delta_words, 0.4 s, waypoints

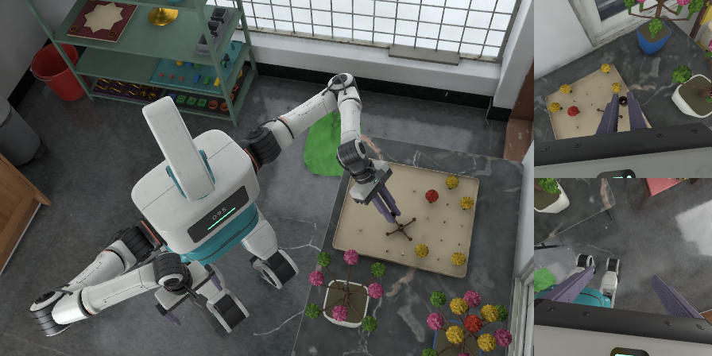R -372 1342 425, 0 100 0, -77 0 -64, 128. L 176 1433 693, 44 82 -36, -64 0 -77, 18. Base. Camera 1671, -12 85 51, 99 14 0

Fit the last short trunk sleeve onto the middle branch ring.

R right 0 tipaway 0 L left 82 up 62 near 111 cw 13 close 18 B500500500
